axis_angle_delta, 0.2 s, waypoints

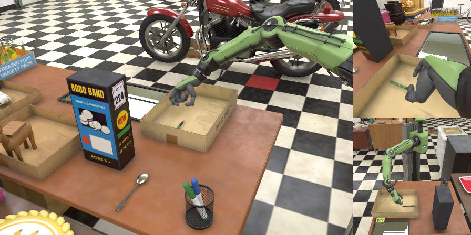R 425 -637 84, 27 52 -81, 79 -60 -12, 14, tips 17 26 106, 17 67 108, 7 44 74, -11 40 66. Camera 790 409 737, -26 -80 -54, -95 32 -2

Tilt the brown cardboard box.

position: 0.1 -0.1 -2.1; rotation: 0.70 -0.14 0.70 0.6; gripper: 1.4; thumb: 0.0 0.0 0.1; index: 0.0 0.0 0.0; middle: 0.0 0.0 0.0; ring: 0.0 0.0 0.0
